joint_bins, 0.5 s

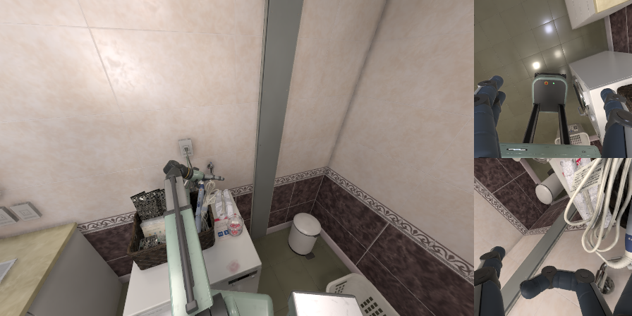R joints 63 97 138 -48 -89 -58, 154 -769 266, -62 -43 -66, 78 -27 -56, 99, tips 0 -75 145, 12 103 128, -12 -22 97. L joints -18 116 242 0 -115 108, 620 -17 401, 1 0 -100, 0 -100 0, 126, tips 0 75 145, 12 -74 147, -12 -74 147. Torso joints 700. Camera -34 -91 844, 6 -85 -52, -100 -7 0

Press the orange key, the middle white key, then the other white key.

129 124 130 128 131 130 200 128 128 128 128 128 128 128 128 128 128 128 128 128 128 128 255 128 128 128 128 128 128 128 128 128 128
